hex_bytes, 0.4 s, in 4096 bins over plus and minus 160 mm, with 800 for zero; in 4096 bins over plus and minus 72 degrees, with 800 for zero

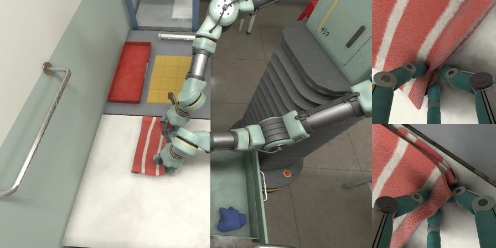R -75 758 404, -38 93 2, 92 38 -5, 20, tips 0 -16 147, 17 10 147, -17 9 147. L -89 758 243, -38 93 3, 51 18 84, 20, tips 0 15 147, 17 -10 148, -16 -9 147. Base. Camera 1556, -1 88 48, 100 1 0

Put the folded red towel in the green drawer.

8067D2824838807807FFF80082B7FB7C37DA7FC8257F07FD8297EB82781E831802FFF8007B47FE7D38177FD83D8207FC800800800
